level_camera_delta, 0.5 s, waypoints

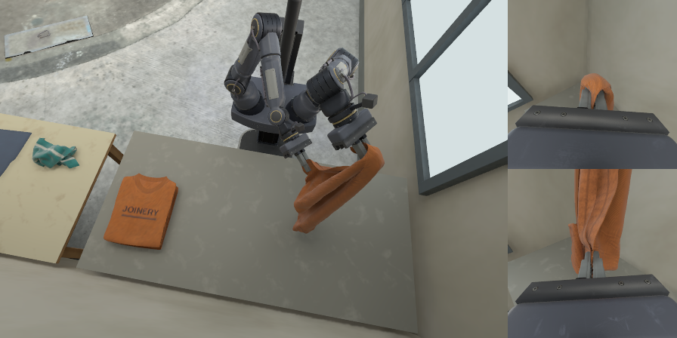R 238 835 352, 51 30 -80, -80 -17 -58, 3. L 319 553 254, 58 41 -70, -77 0 -64, 4. Base. Camera 2069, 4 92 38, 100 -4 0

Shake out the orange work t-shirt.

R474471519506493515498 L521503492500505500496 B500500500
